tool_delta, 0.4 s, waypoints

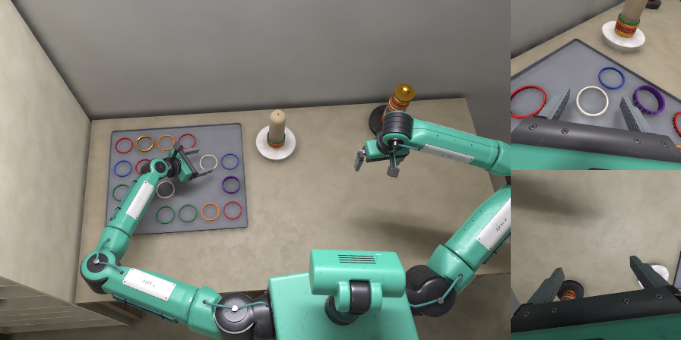R 358 1210 566, 0 100 0, -99 0 -15, 110. L -193 1464 700, 68 58 46, 56 0 -83, 84. Base. Camera 2281, 0 91 41, 100 0 0

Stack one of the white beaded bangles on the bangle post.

R500500500 L491499531 B500500500
